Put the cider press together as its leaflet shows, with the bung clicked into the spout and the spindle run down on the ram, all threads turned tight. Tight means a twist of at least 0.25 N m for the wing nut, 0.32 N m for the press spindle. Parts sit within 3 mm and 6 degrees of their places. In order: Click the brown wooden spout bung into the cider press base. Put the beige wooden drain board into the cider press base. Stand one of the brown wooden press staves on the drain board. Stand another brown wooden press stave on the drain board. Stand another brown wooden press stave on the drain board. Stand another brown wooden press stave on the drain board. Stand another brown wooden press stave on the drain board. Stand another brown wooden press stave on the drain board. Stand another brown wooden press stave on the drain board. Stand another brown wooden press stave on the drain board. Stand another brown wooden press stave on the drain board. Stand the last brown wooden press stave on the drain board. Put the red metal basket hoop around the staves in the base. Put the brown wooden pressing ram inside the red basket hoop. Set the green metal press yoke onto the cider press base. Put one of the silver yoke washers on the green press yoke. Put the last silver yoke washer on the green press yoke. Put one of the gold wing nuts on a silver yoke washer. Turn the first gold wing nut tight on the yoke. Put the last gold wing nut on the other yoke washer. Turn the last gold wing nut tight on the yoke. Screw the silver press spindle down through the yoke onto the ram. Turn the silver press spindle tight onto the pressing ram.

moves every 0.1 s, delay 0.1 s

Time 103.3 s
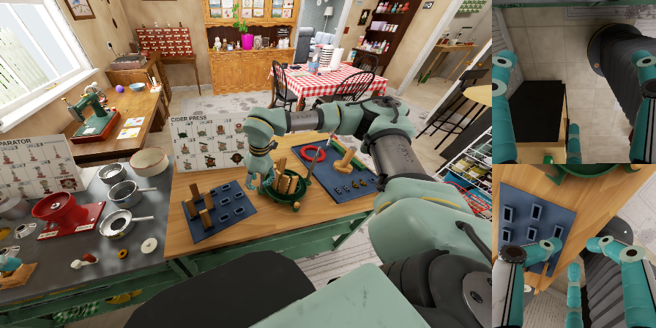C544 R510616344502600503535502407036t500474647i523513646m478513646e579550338 L390578255500600500574500567142t500582647i571459647m429459647e360548199 E478543

R418517503499493501500
R420518504499493501500
R427519503499494502500
R438519503499495502500
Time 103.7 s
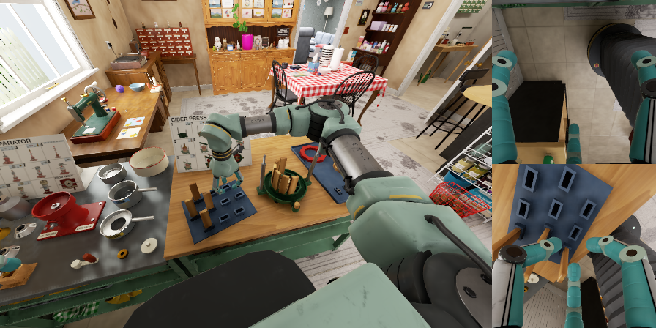C544 R482621345502600501543500410036t500474647i523513646m478513646e551554342 L390578255500600500574500567142t500582647i571459647m429459647e361548199 E478543

R457516502500496502500
R475512502
R489507501
hold
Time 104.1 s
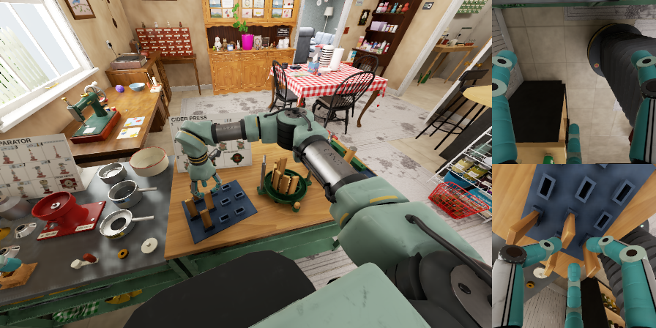C544 R465627346500600500547500412036t500474647i523513646m478513646e535558341 L390578255500600500574500567142t500582647i571459647m429459647e361548199 E478543

hold
hold
hold
hold
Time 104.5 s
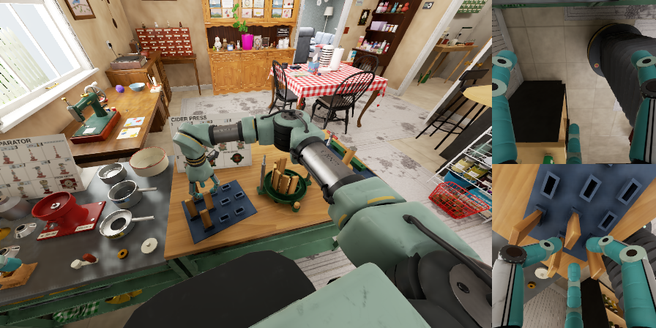C544 R463628346500600500548500412036t500474647i523513646m478513646e533559340 L390578255500600500574500567142t500582647i571459647m429459647e361548199 E478543

hold
R503498499
hold
hold
hold
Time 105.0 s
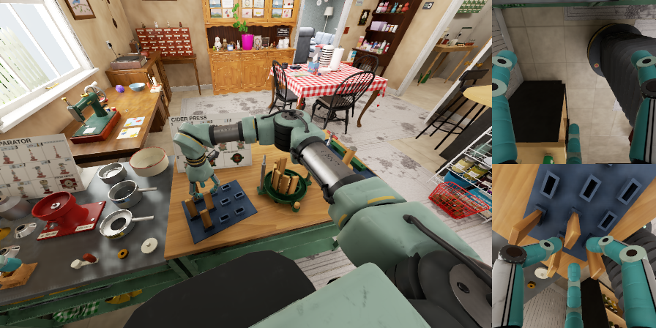C544 R464628346500600500548500412036t500474647i523513646m478513646e534559340 L390578255500600500574500567142t500582647i571459647m429459647e361548199 E478543

hold
R502504500
R503510500
R504518500
R504523500500501500500
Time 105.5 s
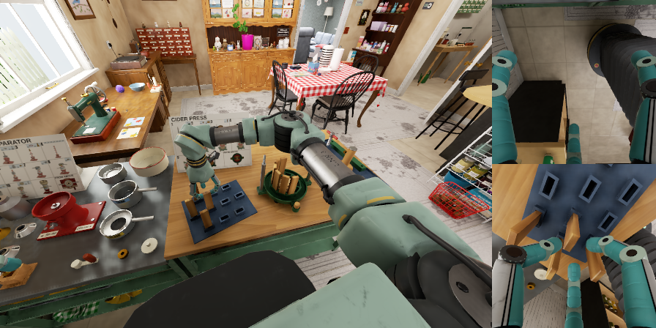C544 R464630346500600500548500412036t500474647i523513646m478513646e534560340 L390578255500600500574500567142t500582647i571459647m429459647e361548199 E478543

R503522500
R502517499
R501509499
hold
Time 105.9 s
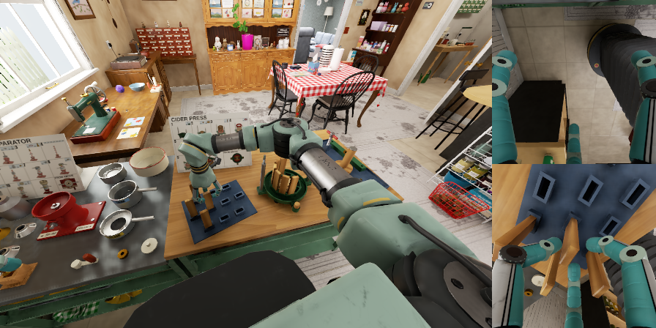C544 R465637346500600500547500412036t500474647i523513646m478513646e534565340 L390578255500600500574500567142t500582647i571459647m429459647e361548199 E478543

hold
hold
Rt500509500i494497501m506497501
hold
Ri494497501m506497501
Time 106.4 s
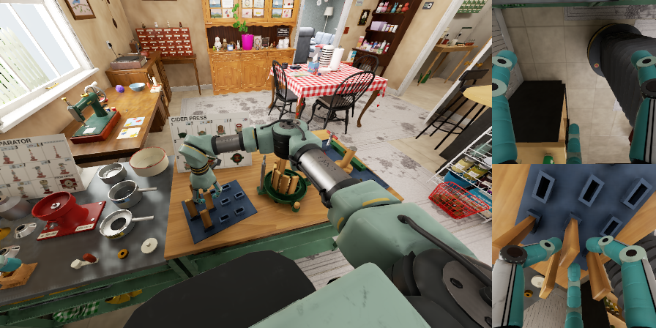C544 R465638346500600500547500412033t500476647i522513647m479512647e534566340 L390578255500600500574500567142t500582647i571459647m429459647e361548199 E478543

Ri494496501m506496501
Ri494496501m506496501
Ri493496499m507495499
Ri492495498m508494498
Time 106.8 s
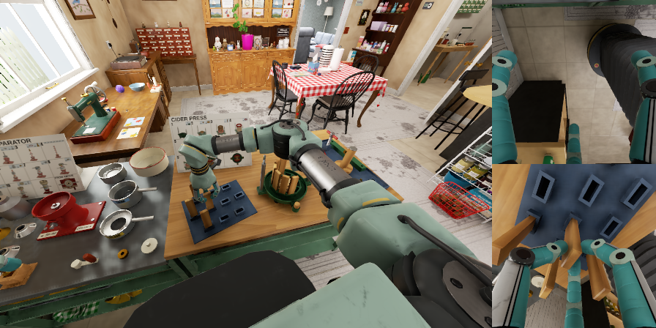C544 R465638346500600500547500412018t500482647i514509649m486509649e534566340 L390578255500600500574500567142t500582647i571459647m429459647e361548199 E478543

Rt500502499i491494497m509493496
Rt500503498i492493497m510493495
Rt500506497i491492496m510492494
Rt500508496i492492495m509492493
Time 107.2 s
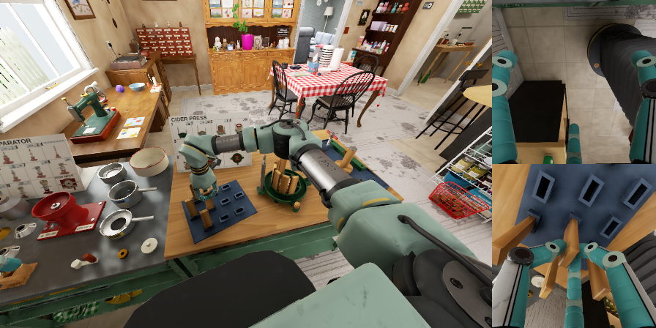C544 R465638346500600500547500412008t500480647i507505647m493504647e534566340 L390578255500600500574500567142t500582647i571459647m429459647e361548199 E478543

Rt500511495i493493494m508493494
hold
hold
R502494499
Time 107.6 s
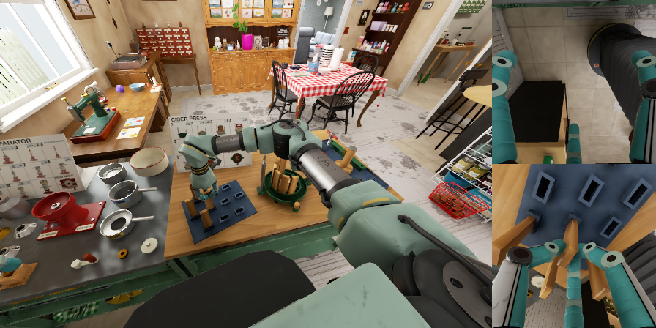C544 R465638346500600500547500412007t500480647i507503647m494503646e534566340 L390578255500600500574500567142t500582647i571459647m429459647e361548199 E478543

R502488499
R502478500
R503470500
R511462501500499500500
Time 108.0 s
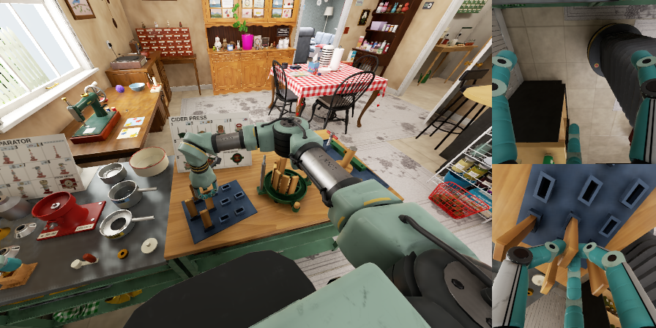C544 R465635346500600500547500412007t500480647i507503647m494503646e534564340 L390578255500600500574500567142t500582647i571459647m429459647e361548199 E478543

R521458503500498500500
R537457507500496500500
R550457509500494500500
R561458512499493500500
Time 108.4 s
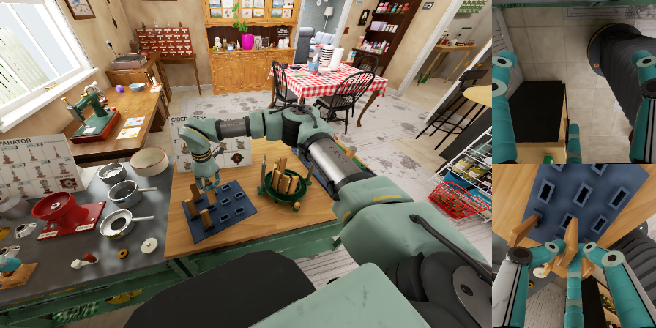C544 R470623348500600501548501413007t500480647i507503647m494503646e540555342 L390578255500600500574500567142t500582647i571459647m429459647e361548199 E478543

R566458513499493500500
R568458513499493499500
R569459513500493499500
R569460513500492499500
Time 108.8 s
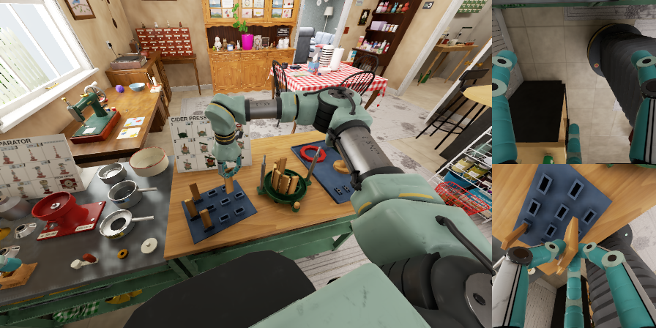C544 R490609352500600500555500417007t500480647i507503646m494503646e560545341 L390578255500600500574500567142t500582647i571459647m429459647e360548199 E478543

R570464513500492500500
R572471513500492500500
R575479514500493500500
R577488515500493499500
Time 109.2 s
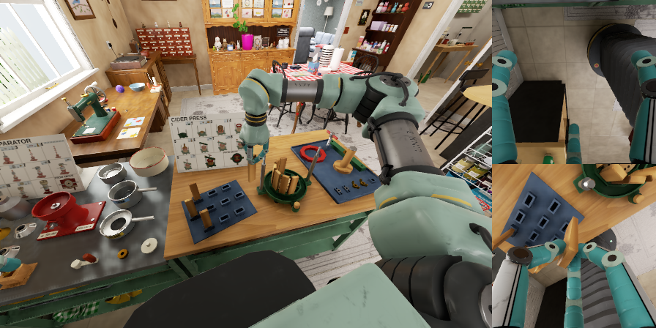C544 R513597356500600501563501422007t500480647i507503646m494503646e581537336 L390578255500600500574500567142t500582647i571459647m429459647e360548199 E478543

R578494515500493499500
R579498515500493499500
R578499515500493500500
R573500514500493500500
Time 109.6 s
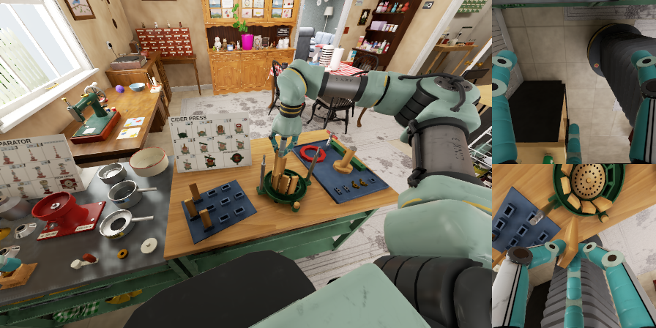C544 R538594361500600500569500427007t500480647i507503646m494503646e599537326 L390578255500600500574500567142t500582647i571459647m429459647e360548199 E478543

R565502512500493500500
R549503508
R532504505500497499500
R516502503
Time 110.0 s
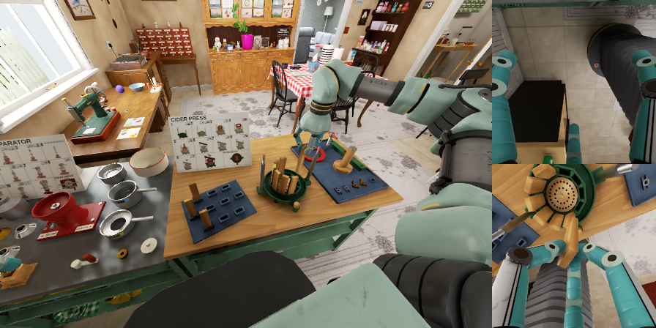C544 R558595366499600500574501432007t500480647i507503646m494503646e612540318 L390578255500600500574500567142t500582647i571459647m429459647e360548199 E478543

hold
hold
hold
hold
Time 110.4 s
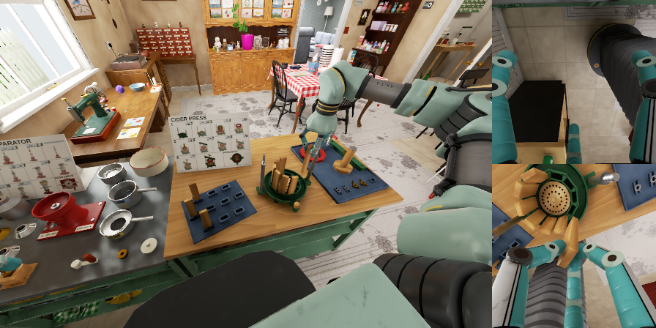C544 R564596367500600500575500434007t500480647i507503646m494503646e613540316 L390578255500600500574500567142t500582647i571459647m429459647e360548199 E478543

hold
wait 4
R499503498501500501500
R499509498502500502500
R500524498502500503500
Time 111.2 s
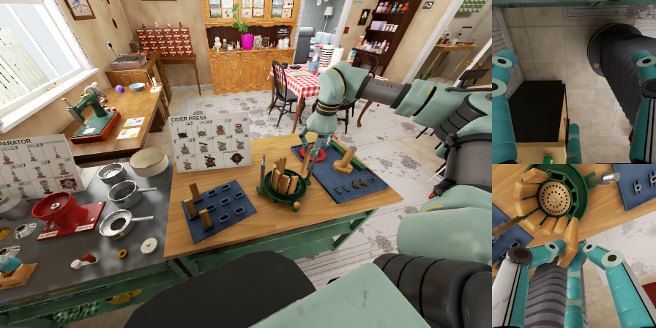C544 R564597367500600501575501434007t500480647i507503646m494503646e614540316 L390578255500600500574500567142t500582647i571459647m429459647e360548199 E478543

R500538498
R500550499
R500554499501500501500
R500553499
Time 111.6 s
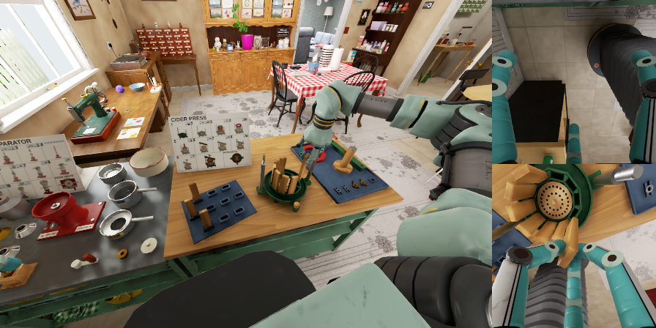C543 R564609367498600502575503434007t500480647i507503646m494503646e615546316 L390578255500600500574500567142t500582647i571459647m429459647e360548199 E478543

R501548498
R501537498
R501526498
R500519499
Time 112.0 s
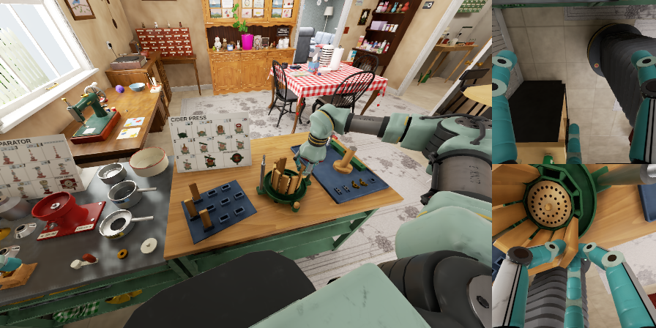C544 R564625367497600502575504434007t500480647i507503646m494503646e615552316 L390578255500600500574500567142t500582647i571459647m429459647e360548199 E478543

R500516499
R500515499
R500512499
R500507499
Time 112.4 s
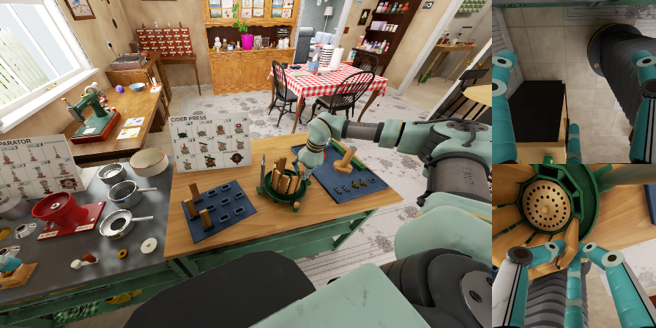C544 R564631367497600503575504434007t500480647i507503646m494503646e614555317 L390578255500600500574500567142t500582647i571459647m429459647e360548199 E478543

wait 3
R501500499t500501500i500501500m499500500
R501499499t500499500i499500500m501500500
R501496499t500499500i501500500m499500500
R500490499500499500500t500498500i502500500m498501500
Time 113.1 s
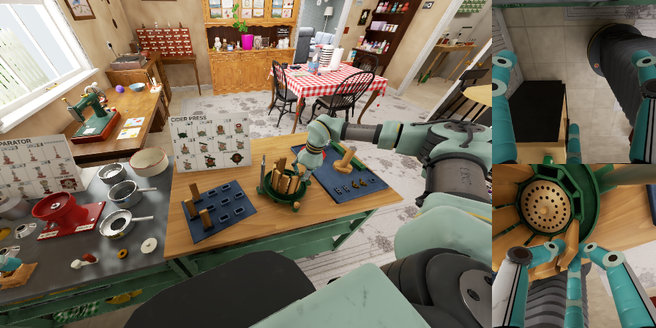C543 R564632367497600503575504434009t500479647i507505647m493504647e614555317 L390578255500600500574500567142t500582647i571459647m429459647e360548199 E478543

R500476499500495500500t500497499i503501499m497501499
R499462499500489500500t500493499i511506499m489506499e500483499
R497449498500478499500t500492499i514508500m486508500
R492443495501468499500t500496500m488507501
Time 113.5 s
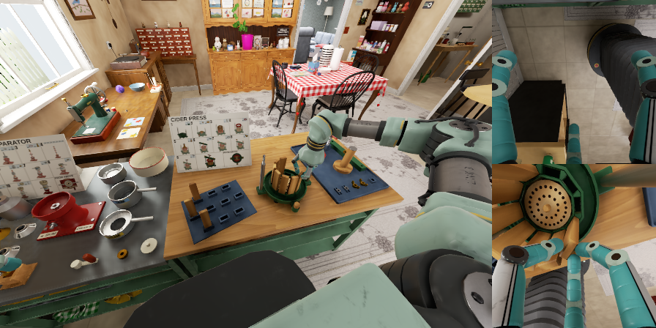C544 R564627367497600503578504437018t500475647i511506646m490506646e615553317 L390578255500600500574500567142t500582647i571459647m429459647e360548199 E478543

R480448491501460498500t500502500
R467459486501455498500t500504500
R450475480500452498500
R438487476500451498500
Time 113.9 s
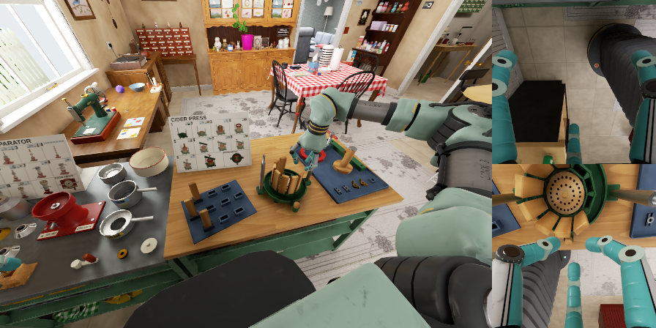C543 R558610365497600503596503473036t500473646i522513647m478513647e613545317 L390578255500600500574500567142t500582647i571459647m429459647e360548199 E478543

R430495472500451498500
R427498471500451499500e453486530
R427499470500452499500e446486530
R427500470500452499500
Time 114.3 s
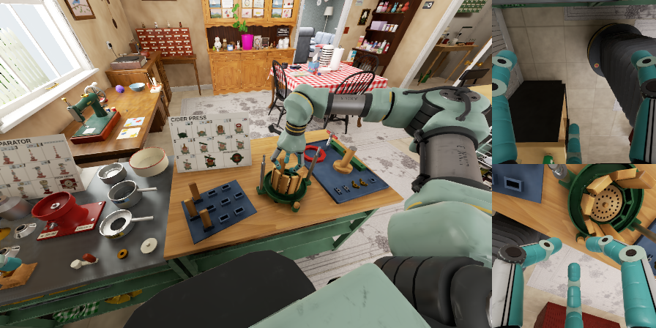C544 R537607357499600502596501529036t500474646i523513647m478513647e601541326 L390578255500600500574500567142t500582647i571459647m429459647e360548199 E478543

R428505471500452499500
R429510471500451500500
R430516472500451500500
R431520472500451500500
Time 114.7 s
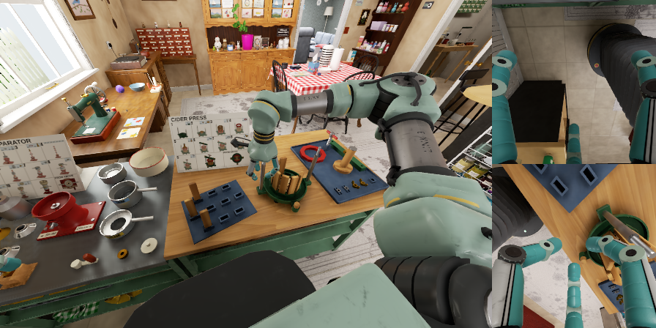C544 R513608347500600501566499575036t500474646i523513647m478513647e581537335 L390578255500600500574500567142t500582647i571459647m429459647e360548199 E478543

R432523472500452500500
R432524472500452500500
R432525472500452500500
R433524473500452500500
